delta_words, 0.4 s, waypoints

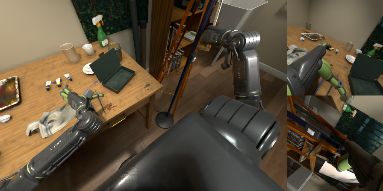R 353 289 591, 46 26 85, -89 15 43, 3, tips 15 35 123, 16 60 124, 7 45 62, -10 42 56, -22 42 51. L -284 424 339, 0 47 88, 97 21 -12, 96, tips 15 36 106, 21 -130 107, 4 -131 108, -13 -131 104, -30 -124 85. Camera 543, 0 81 59, 100 0 0

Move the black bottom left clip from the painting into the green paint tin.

R left 34 up 3 near 71 tipnear 6 ccw 14 tipleft 1 close 3t505534483i507467481m500499501r500500500l500500500 L right 0t499500500i500500500m500499499r500500500l500499499
